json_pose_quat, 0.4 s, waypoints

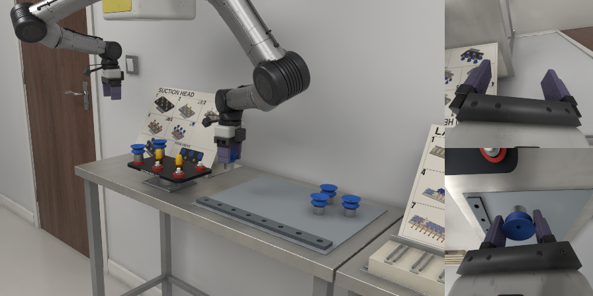R 196 -149 111, 0 0 -100, 90 44 0, 51. L 24 475 231, 0 0 -100, 0 100 0, 94. Base. Camera -477 -1253 489, 49 83 -26, 86 -50 1
{"right": {"position": [0.196, -0.149, 0.111], "rotation": [0.001, 0.527, 0.850, 0.001], "gripper": 0.051}, "left": {"position": [0.024, 0.475, 0.231], "rotation": [0.000, 0.000, -1.000, 0.000], "gripper": 0.094}, "base": [0.000, 0.000, 0.000]}

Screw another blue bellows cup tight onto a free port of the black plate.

{"right": {"position": [0.156, -0.073, 0.133], "rotation": [0.002, 0.179, 0.984, 0.001], "gripper": 0.041}, "left": {"position": [0.025, 0.475, 0.231]}, "base": [0.000, 0.000, -0.001]}
